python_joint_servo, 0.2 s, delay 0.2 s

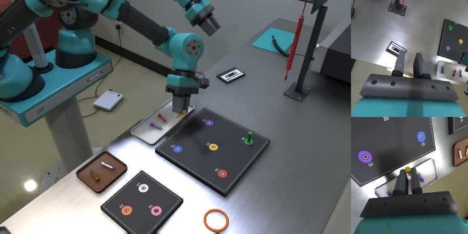R joints -30 58 86 -53 66 -105, 696 16 929, 19 -47 -86, -24 -87 42, 11. L joints 12 17 124 -156 15 -44, 628 317 1056, 75 4 -66, 6 -100 1, 23. Camera 1122 -577 1543, -45 60 -66, 81 59 -2
right.servo_j([-0.527, 1.014, 1.500, -0.932, 1.154, -1.824])
right.gripper.move(0.011)
left.servo_j([0.212, 0.292, 2.161, -2.724, 0.255, -0.763])
left.gripper.move(0.023)

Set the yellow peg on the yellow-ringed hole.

right.servo_j([-0.440, 0.929, 1.771, -1.624, 0.921, -1.354])
right.gripper.move(0.000)
left.servo_j([0.212, 0.292, 2.161, -2.723, 0.256, -0.764])
